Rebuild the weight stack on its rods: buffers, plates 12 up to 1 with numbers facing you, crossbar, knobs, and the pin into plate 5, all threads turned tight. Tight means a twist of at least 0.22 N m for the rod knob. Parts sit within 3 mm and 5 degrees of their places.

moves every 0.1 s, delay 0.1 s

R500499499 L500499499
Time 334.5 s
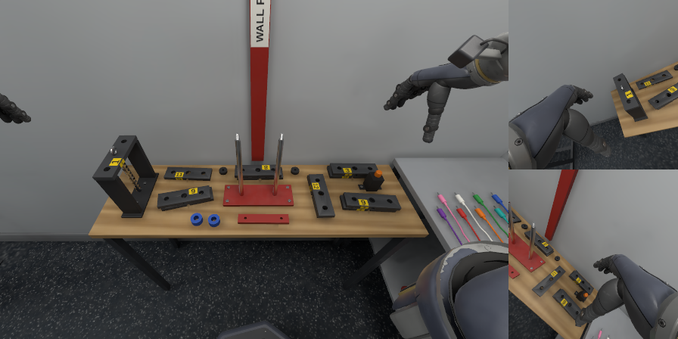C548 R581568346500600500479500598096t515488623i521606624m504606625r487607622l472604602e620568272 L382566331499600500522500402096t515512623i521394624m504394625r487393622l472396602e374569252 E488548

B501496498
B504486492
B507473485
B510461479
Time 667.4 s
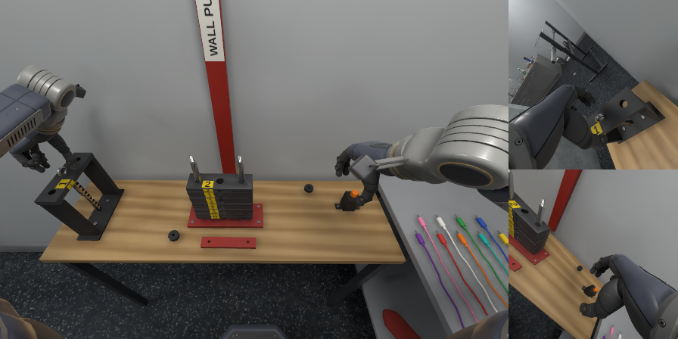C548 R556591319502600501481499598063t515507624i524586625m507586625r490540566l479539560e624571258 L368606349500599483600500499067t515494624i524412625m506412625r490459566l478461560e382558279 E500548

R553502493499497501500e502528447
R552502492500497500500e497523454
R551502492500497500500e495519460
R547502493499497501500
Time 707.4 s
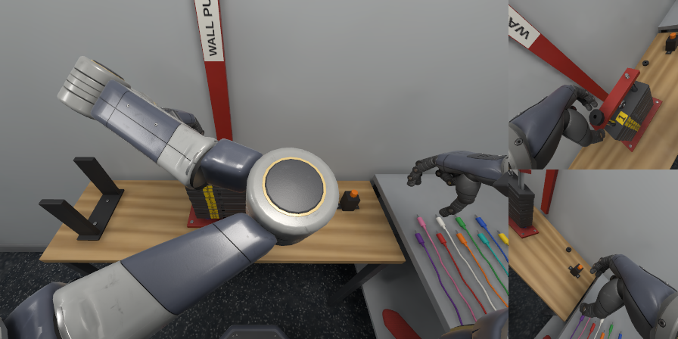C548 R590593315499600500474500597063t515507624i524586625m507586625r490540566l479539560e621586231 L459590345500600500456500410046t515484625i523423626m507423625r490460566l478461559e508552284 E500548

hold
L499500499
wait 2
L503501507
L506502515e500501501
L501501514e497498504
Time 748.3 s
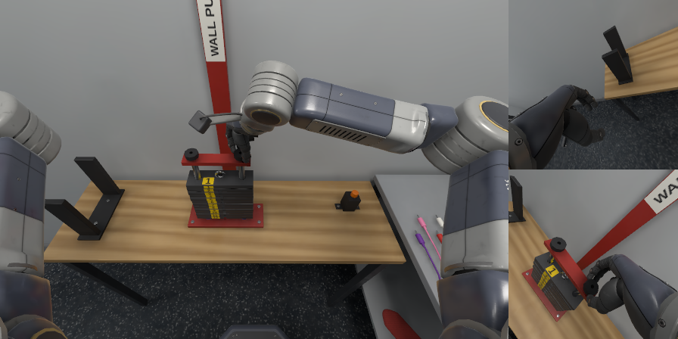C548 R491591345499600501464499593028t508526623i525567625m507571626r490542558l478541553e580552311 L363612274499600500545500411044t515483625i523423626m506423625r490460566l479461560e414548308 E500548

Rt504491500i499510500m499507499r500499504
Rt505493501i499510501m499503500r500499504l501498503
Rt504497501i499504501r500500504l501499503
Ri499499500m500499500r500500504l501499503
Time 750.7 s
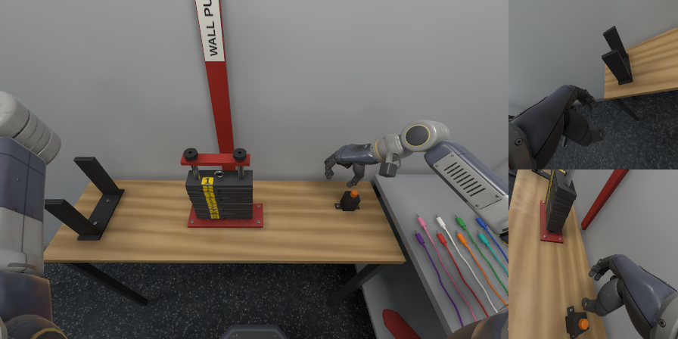C548 R566626353499600499421500561044t515517624i524576625m506576625r490541566l479539559e618584269 L363612274499600500545500411044t515483625i523423626m506423625r490460566l479461560e413548308 E500548

R540522504501491500500e497508499
R529517502501494499500
R518510501500496499500
R508504500
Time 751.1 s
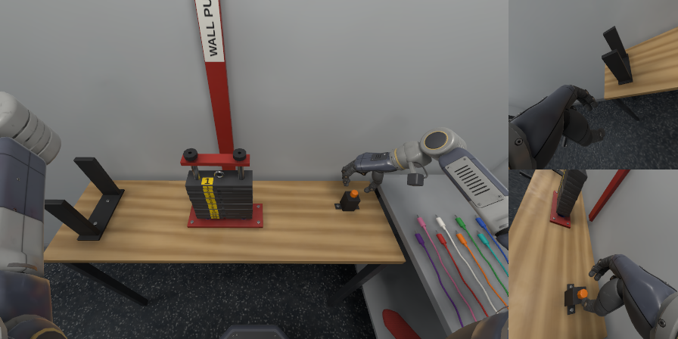C548 R582635354499600500414499551044t515517624i524576625m506576625r490541566l479539559e616588268 L363612274499600500545500411044t515483625i523423626m506423625r490460566l479461560e413548308 E500548

hold
hold
hold
hold
hold
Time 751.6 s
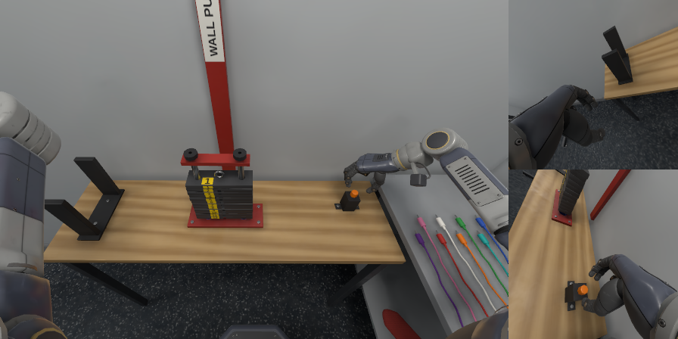C548 R582636354499600499414500551044t515517624i524576625m506576625r490541566l479539559e616588268 L363612274499600500545500411044t515483625i523423626m506423625r490460566l479461560e413548308 E500548

hold
R499498499
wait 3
R499506500t500505500i500495500m500495500
R499512501
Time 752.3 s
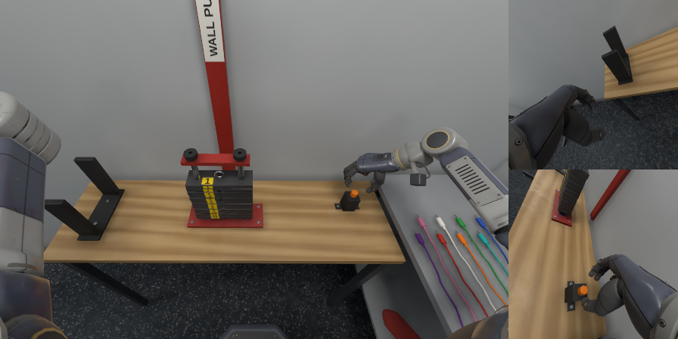C548 R582635354499600500414500551044t515517624i524576625m506576625r490541566l479539559e616588268 L363612274499600500545500411044t515483625i523423626m506423625r490460566l479461560e413548308 E500548

R500515501
R500515500t501508499i500496499m500496499r500500499
R500514499t500501500i500499500m500499500r500499500
R500511498t500507499i500496499m500496499r500500499l500501499
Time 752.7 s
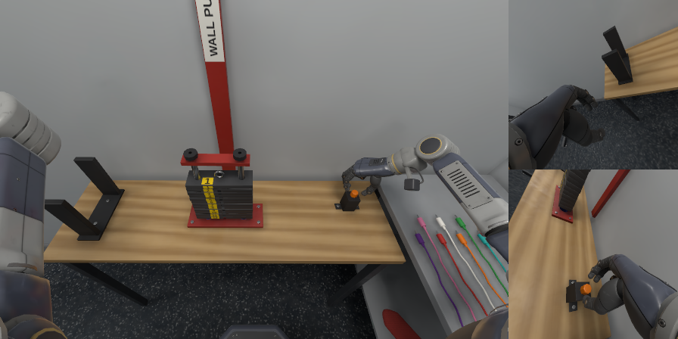C548 R582642355499600500414500551030t516525624i524570625m506570625r490540565l479539559e614592268 L363612274499600500545500411044t515483625i523423626m506423625r490460566l479461560e413548308 E500548

R500506499t499497500i500501500m500502500r500500501l500501500
Rl500500501
Rt500496501
hold
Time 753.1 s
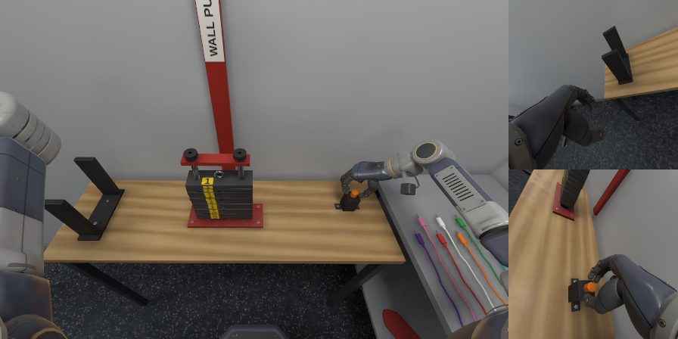C548 R582645355499600499414500551033t515523624i524571625m506571625r490540566l478539560e614593268 L363612274499600500545500411044t515483625i523423626m506423625r490460566l479461560e413548308 E500548

Rt500503500i500497500m500497500
Rt500512500i500490500m500489500
Rt500513500i500489500m500489500
Rt500511500i500490500m500489500
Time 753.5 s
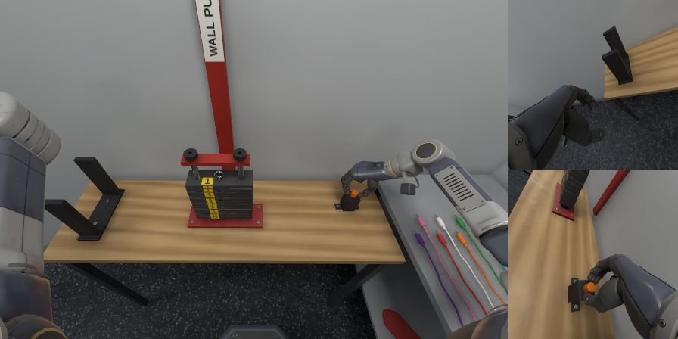C548 R582645355499600500414500551017t515531625i524562625m506563625r490540566l478539560e614593268 L363612274499600500545500411044t515483625i523423626m506423625r490460566l479461560e413548308 E500548

Rt501503499i500501500m500501500r500500499l500500499
Rt502511496i499498499m499499498r500500497l501500498
Rt502518493i498495497m499495496l501500497
Ri498493497r500500497
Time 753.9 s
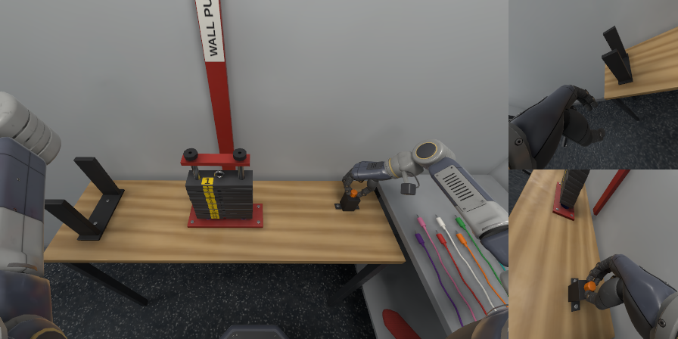C548 R582645355500600499414500551015t515532624i524562625m506562625r490540564l479539558e614593268 L363612274499600500545500411044t515483625i523423626m506423625r490460566l479461560e413548308 E500548

Rt502518494i498489497m500491497r500500497l501500497
R499494499i499489497r500500497e502495501
R499489499t501518494r500500497l500500498e504492501
R499482499r500500497l500500498
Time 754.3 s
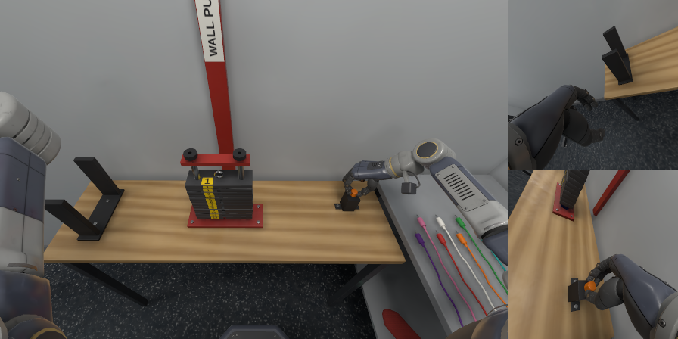C548 R582642355499600500414500551013t515533624i524561625m506561625r491540560l479539555e615591268 L363612274499600500545500411044t515483625i523423626m506423625r490460566l479461560e413548308 E500548

R499477499l500501498
R500471499r500501498l500501498
R500469499
R499470498e505485502
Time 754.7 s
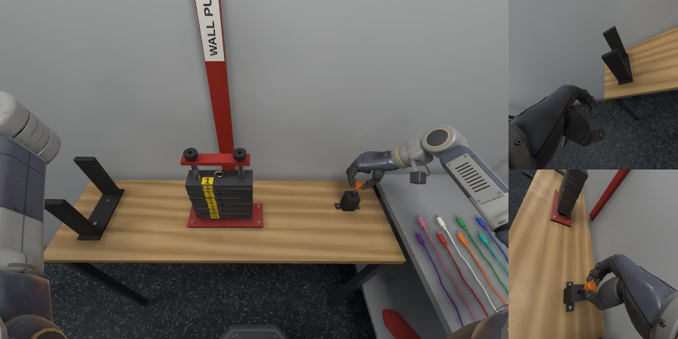C548 R582631355500600500414500551013t515533624i524561625m506561625r491541558l479540552e617586269 L363612274499600500545500411044t515483625i523423626m506423625r490460566l479461560e413548308 E500548

R496474496502499500500r499501499l500501499e505487499
R488484490506499498500
R479494483509499497500
R471501477513498497500r500501499l500501499
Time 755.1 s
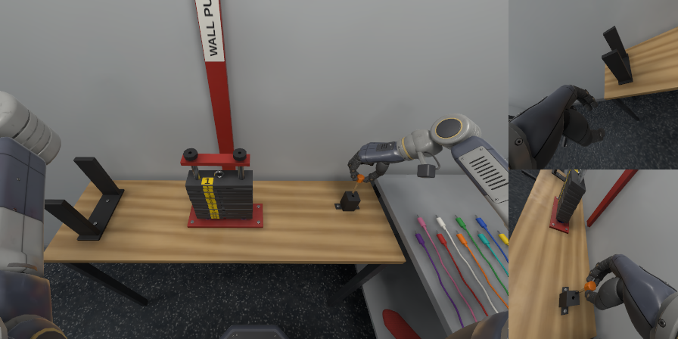C548 R576623351502600508413498550013t515533624i524561625m506561625r490542557l478541552e619585264 L363612274499600500545500411044t515483625i523423626m506423625r490460566l479461560e413548308 E500548

R465503473516497496500
R462503471517496496500e500517468
R461503471517496496500
R460503472517497496500
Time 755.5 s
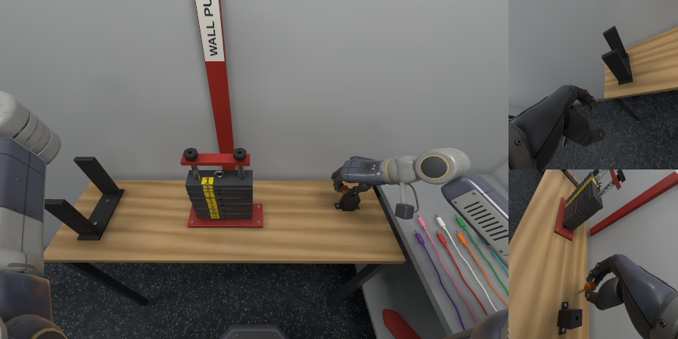C548 R563625342507595530411493545013t515533624i524561625m506561625r490542556l478542551e619591253 L363612274499600500545500411044t515483625i523423626m506423625r490460566l479461560e413548308 E500548

R460503473517497496500
R461504474516496496500
R461504475517496497500
R460505477517496497500
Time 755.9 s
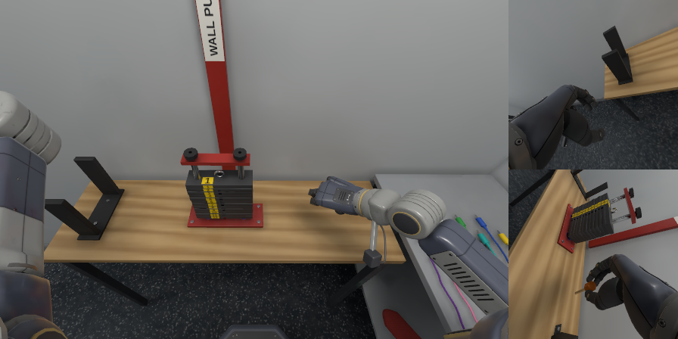C548 R543626330510582556408486537013t515533624i524561625m506561625r490542556l478542551e612605238 L363612274499600500545500411044t515483625i523423626m506423625r490460566l479461560e414548308 E500548

R460504479517497497500e474527477
R461504481517497497500e480518482
R462505482517497497500e484513486
R467505485514497498500e486511491
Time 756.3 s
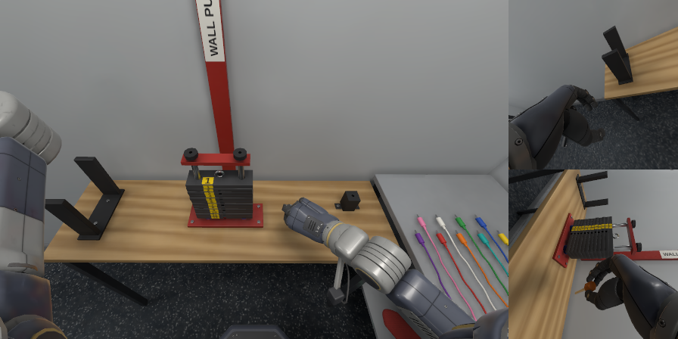C548 R527627324511566574406482529013t515533624i524561625m506561625r490542556l478542551e604614231 L363612274499600500545500411044t515483625i523423626m506423625r490460566l479461560e414548308 E500548

R473503489511497499500e490508497
R477504491510498499500e502501512
R477505491510498498500e516491539
R475504492511498498500e517488561
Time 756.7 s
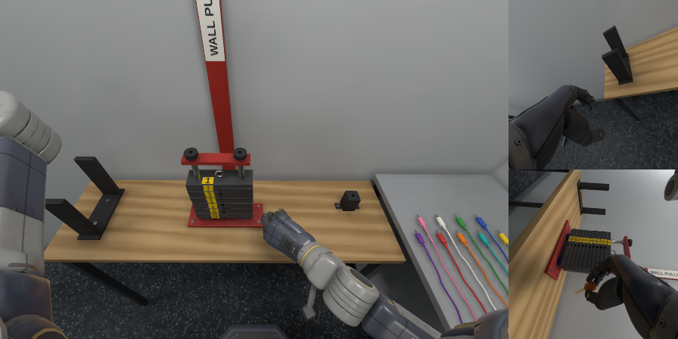C548 R513629319509551586405480522013t515533624i524561625m506561625r490542556l478542551e603616236 L363612274499600500545500411044t515483625i523423626m506423625r490460566l479461560e414548309 E500548

R472502493512498500500e504494564
R468502492514498501500e488504554
R461503491517497500500e473513542
R457504491518497500500e464518533
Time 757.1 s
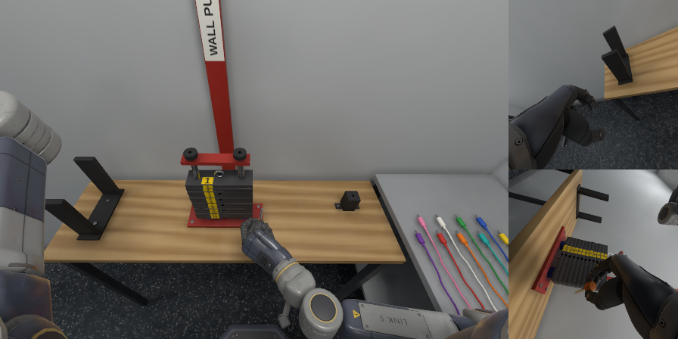C548 R498630316506531595404477514013t515533624i524561625m506561625r490542556l478542551e599617259 L363612274499600500545500411044t515483625i523423626m506423625r490460566l479461560e414548308 E500548

R456505492518497500500e461521520
R458505493517496500500e462518513
R464504495515496500500e467515507
R473503499511497500500e475512499
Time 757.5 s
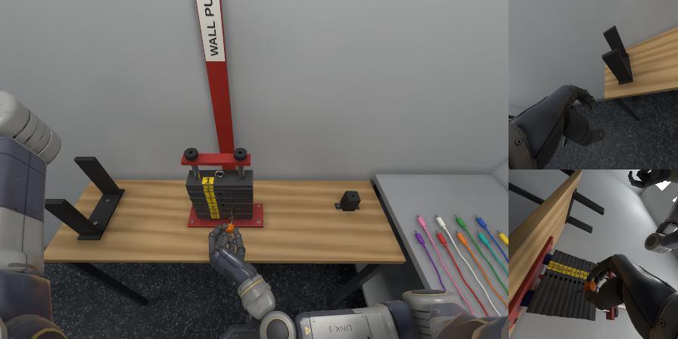C548 R480631314502507600403474503013t515533624i524561625m506561625r490542556l478542551e582625266 L363612274499600500545500411044t515483625i523423626m506423625r490460566l479461560e414548308 E500548

R485502505506498500500e486507497
R495500507503499500500e494502499
Re498500500
R501500501
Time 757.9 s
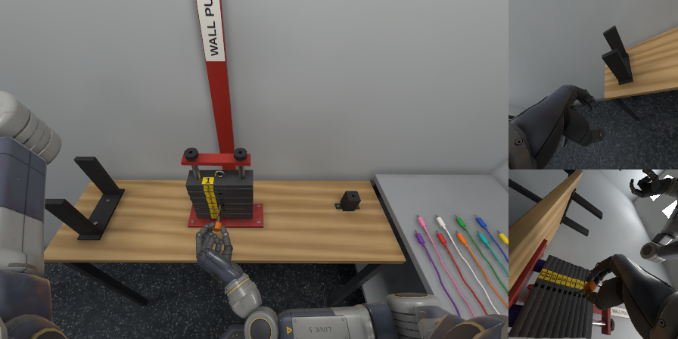C548 R475632316500500600403475500013t515533624i524561625m506561625r490542556l478542551e579627265 L363612274499600500545500411044t515483625i523423626m506423625r490460566l479461560e414548308 E500548

hold
R501499499
hold
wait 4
Rt501518494i498489496m500493497r500501499
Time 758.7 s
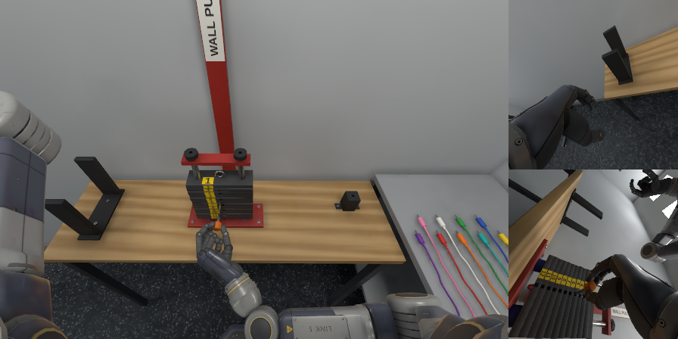C548 R475632316500501600403475500013t515533624i524561625m506561625r490542556l478542551e579627265 L363612274499600500545500411044t515483625i523423626m506423625r490460566l479461560e414548308 E500548

hold
R502500499
hold
hold
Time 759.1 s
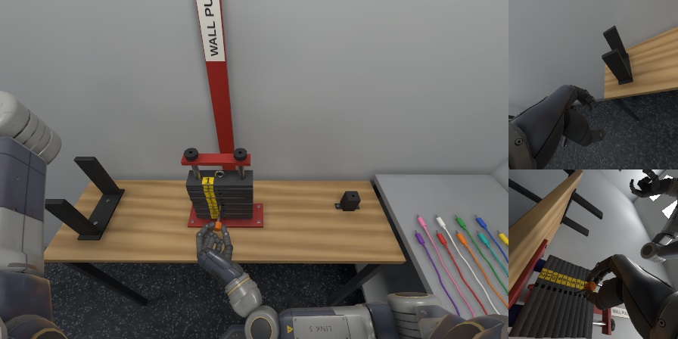C548 R476632316500501600403475500013t515533624i524561625m506561625r490543555l478542551e579627265 L363612274499600500545500411044t515483625i523423626m506423625r490460566l479461560e414548308 E500548

R501499499
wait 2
R502499500502499500500
R503499501503498500500
R503499502503497500500
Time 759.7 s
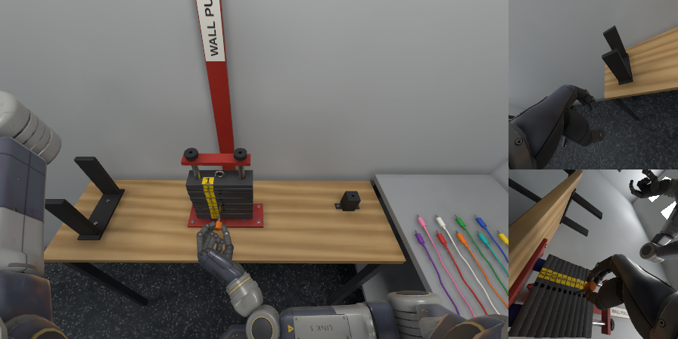C548 R476632317499499600403475499013t515533624i524561625m506561625r490543555l478542551e579626266 L363612274499600500545500411044t515483625i523423626m506423625r490460566l479461560e414548308 E500548

R502499503
R501500504501499500500
R501500505
R501499506
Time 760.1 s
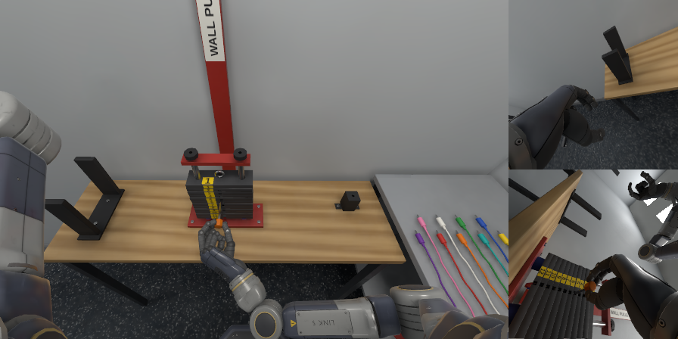C548 R476631319496497600403475496013t515533624i524561625m506561625r490543555l478542551e581625268 L363612274499600500545500411044t515483625i523423626m506423625r490460566l479461560e414548308 E500548

R501499505
R501500503
hold
R501499499
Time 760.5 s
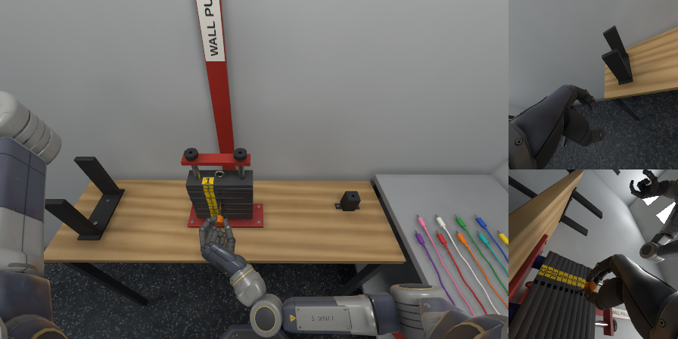C548 R476631321496497600403475496013t515533624i524561625m506561625r490543555l478542551e581625269 L363612274499600500545500411044t515483625i523423626m506423625r490460566l479461560e414548308 E500548

hold
hold
R501499503
R501499507
R501500509
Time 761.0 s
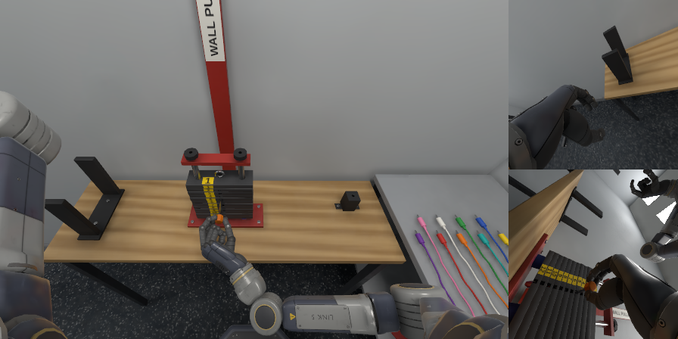C548 R476631322496497600403475496013t515533624i524561625m506561625r490543555l478542551e581625269 L363612274499600500545500411044t515483625i523423626m506423625r490460566l479461560e414548308 E500548

R501500510
R501499511
R501499513
R501500514
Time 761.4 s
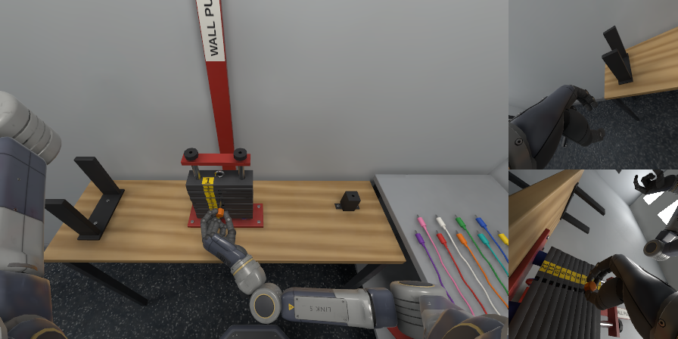C548 R476631327496497600403475496013t514533624i524561625m506561625r490543555l478542551e581624270 L363612274499600500545500411044t515483625i523423626m506423625r490460566l479461560e414548308 E500548

R501500514
R501499511
R501499507
R501499505
